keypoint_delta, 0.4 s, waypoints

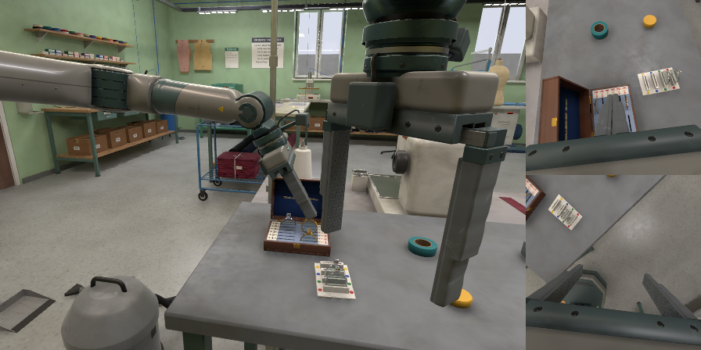R 117 158 274, 0 100 0, 48 0 -88, 128. L 109 282 643, 49 87 -8, -16 -1 -99, 0. Camera 364, 0 29 96, 100 -1 0

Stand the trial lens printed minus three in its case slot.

R500500500500500500500500500 L501504500500499500500499501
